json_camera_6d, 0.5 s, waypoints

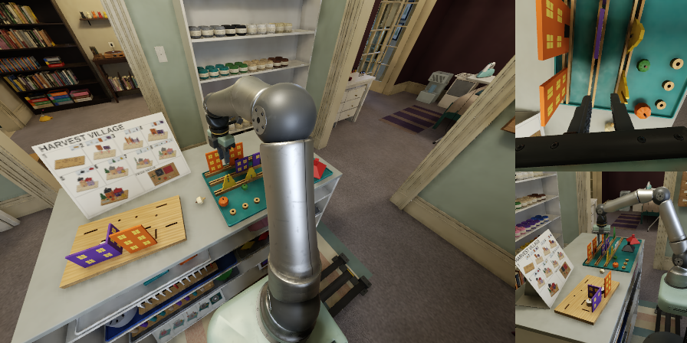R -138 -54 714, 0 73 69, 70 49 -51, 26. Base. Head -29 44. Camera 599, 0 -72 -69
{"arm": {"position": [-0.138, -0.054, 0.714], "rotation": [0.710, -0.481, 0.514, 0.704, 0.490, -0.514], "gripper": 0.026}, "base": [0.000, 0.000, 0.000], "head": [-0.515, 0.762]}

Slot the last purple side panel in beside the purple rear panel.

{"arm": {"position": [-0.078, -0.087, 0.762], "rotation": [0.853, -0.360, 0.378, 0.522, 0.588, -0.618], "gripper": 0.026}, "base": [0.000, 0.000, 0.000], "head": [-0.515, 0.762]}
